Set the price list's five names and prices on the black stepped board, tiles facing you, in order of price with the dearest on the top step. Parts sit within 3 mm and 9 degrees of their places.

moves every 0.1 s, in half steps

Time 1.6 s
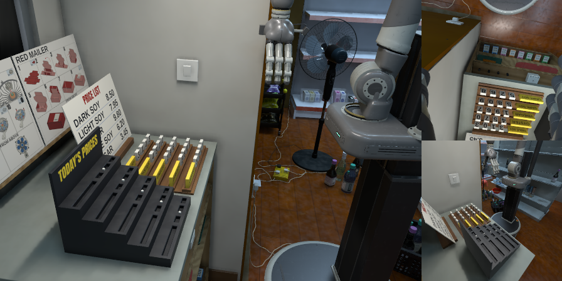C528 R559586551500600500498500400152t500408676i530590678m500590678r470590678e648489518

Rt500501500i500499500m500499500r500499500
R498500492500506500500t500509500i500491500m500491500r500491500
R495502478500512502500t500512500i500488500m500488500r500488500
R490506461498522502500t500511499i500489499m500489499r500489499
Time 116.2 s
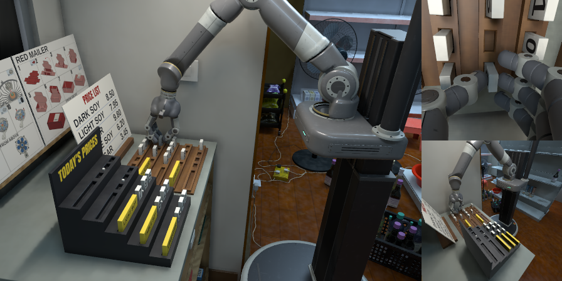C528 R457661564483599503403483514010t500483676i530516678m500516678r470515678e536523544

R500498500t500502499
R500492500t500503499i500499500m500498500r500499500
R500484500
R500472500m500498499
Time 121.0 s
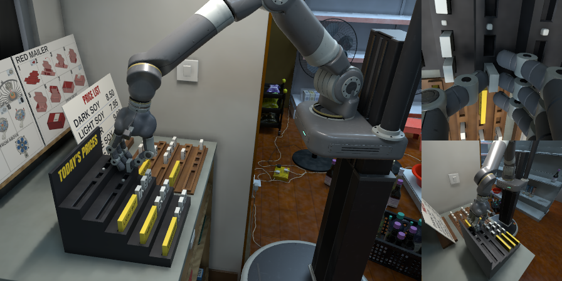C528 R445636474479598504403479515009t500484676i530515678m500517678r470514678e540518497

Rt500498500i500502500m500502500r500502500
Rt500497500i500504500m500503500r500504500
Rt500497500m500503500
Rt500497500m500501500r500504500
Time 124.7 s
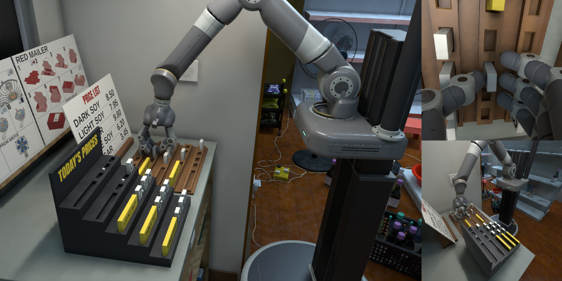C528 R454661542483599502402483513017t500479676i530518678m500520678r470519678e534522533

R500500500
hold
Rt500501500m500498500
Rt500505500i500496500m500494500r500495500
hold
Rt500501500i500501500m500499500r500500501
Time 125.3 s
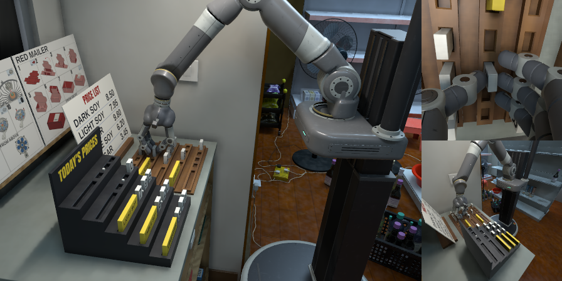C528 R454661542483599502402483513010t500482676i530516678m500516679r470516678e534522533

Rt500503499i500499500m500498499r500500499
R500496500
R500488500i500498500m500497499r500498499
R500478500t500503499
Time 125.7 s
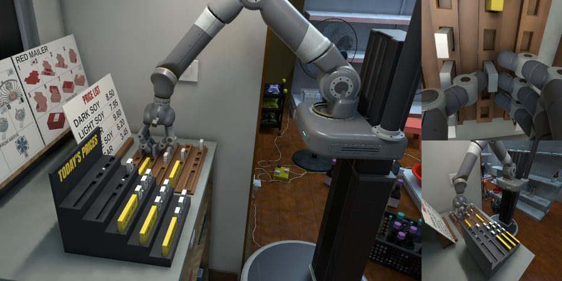C528 R454659542483599502402483513010t500483676i530515678m500516678r470515677e534521533

R500466500
R499458486
R496452464
R493448442502500500500
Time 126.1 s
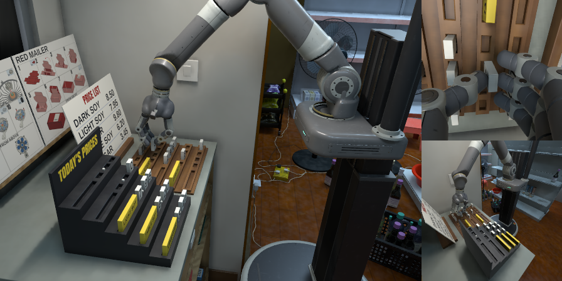C528 R453650537483598502402482513009t500483676i530515678m500516678r470515677e538517530

R490444425504500500500
R489444413504502500500
R489446407504502500500
R489448405504502498500
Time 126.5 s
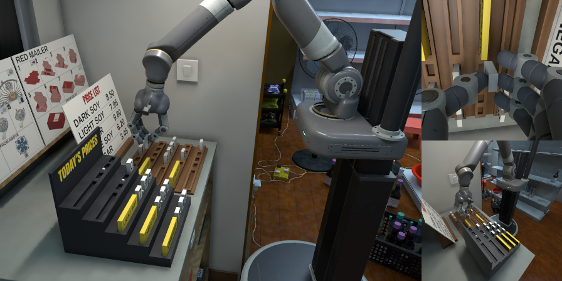C528 R451637518482598505403482514009t500483676i530515678m500516678r470515677e543512518

R487450403504502498500
R485454401506502500500
R487458399506502500500
R487462399506502500500
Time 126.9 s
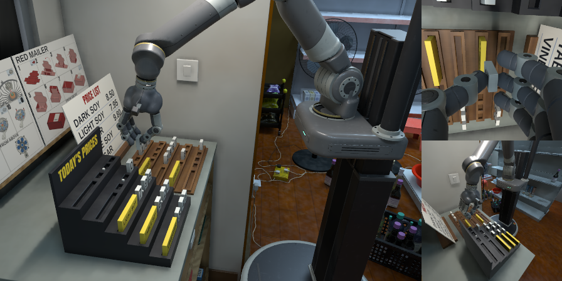C528 R448627496483598510403481514009t500483676i530515678m500516678r470515677e545512506

R487466399
R487474399504500500500
R487480403506500500500
R488492415504502500500
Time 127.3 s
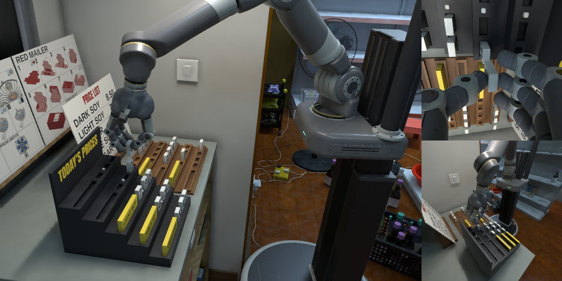C528 R445622474483598514403481515009t500483676i530515678m500516678r470515677e544516495

R492506427502502502500
R495524450502500502500
R496538468502500500500
R497540484
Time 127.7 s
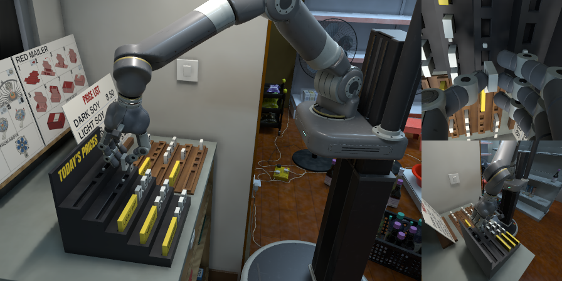C528 R444628464483597516403480515009t500483676i530515678m500516678r470515677e541522487

R498532494
R502518500
hold
R500500502
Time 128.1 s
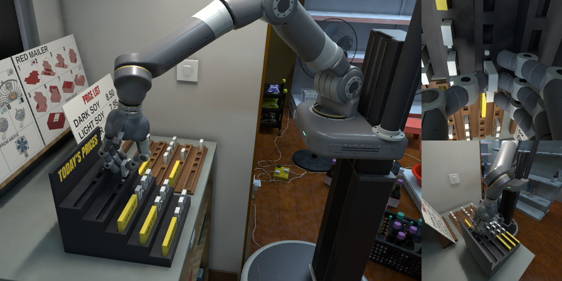C528 R444631463482597516403480515009t500483676i530515678m500516678r470515677e540524486

hold
hold
R500504500
R500510500500498500500
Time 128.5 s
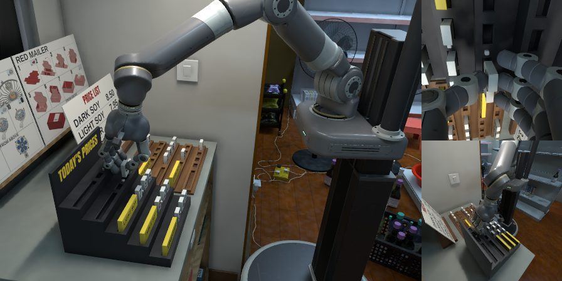C528 R444632463482597515403480515009t500483676i530515678m500516678r470515677e540524486

R500514500
R500510498
R502512502492500502500
R501516512478500503500
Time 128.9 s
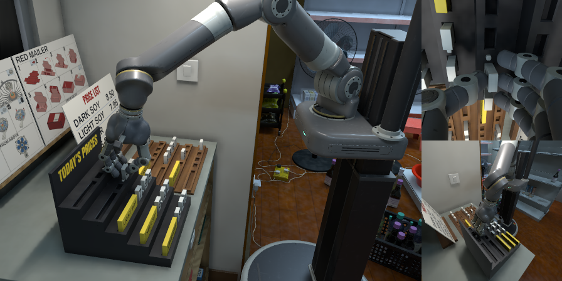C528 R444635463482598511403480515009t500483676i530515678m500516678r470515677e539524487

R501514516478500503500
hold
hold
hold
